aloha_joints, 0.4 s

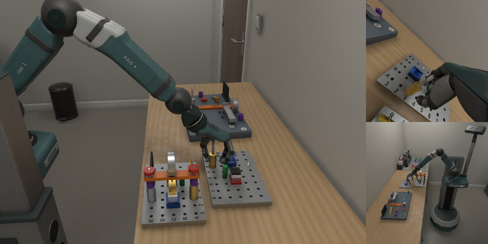R joints 92 36 101 7 0, 52 -613 68, 0 0 -100, -4 -100 0, 29, tips 16 24 124, 21 68 125, 4 68 125. Torso joints 620. Base. Camera -700 -478 596, 89 -4 -46, -5 -100 -2
[1.608, 0.621, 1.758, 0.120, 0.001, 0.30, 0.016, 0.024, 0.124, 0.021, 0.068, 0.125, 0.004, 0.068, 0.125, 0.620, 0.000, 0.000, 0.000]

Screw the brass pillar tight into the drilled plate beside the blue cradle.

[1.570, 0.610, 1.803, 0.058, -0.018, 0.31, 0.016, 0.025, 0.124, 0.021, 0.069, 0.125, 0.004, 0.069, 0.126, 0.620, 0.000, 0.000, 0.002]
